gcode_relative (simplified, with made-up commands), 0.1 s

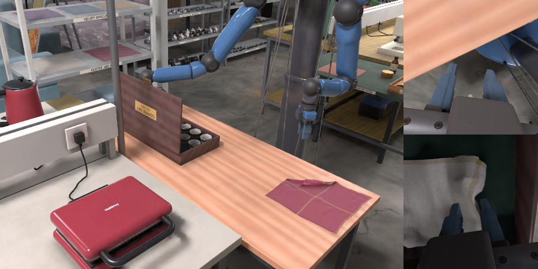R 458 -564 52, 1 -1 -100, -17 -98 0, 28. L 259 181 132, 0 1 -100, -74 -67 -1, 40. Base. Camera 1754 646 927, -73 -49 -48, -58 82 3

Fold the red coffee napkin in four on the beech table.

T1 G91 G1 X2.7 Y14.1 Z12.2 A-0.1 B-0.1 C2.2 S28.0
T2 G91 G1 X22.2 Y5.1 Z-0.9 A0.0 B0.0 C-3.4 S40.0
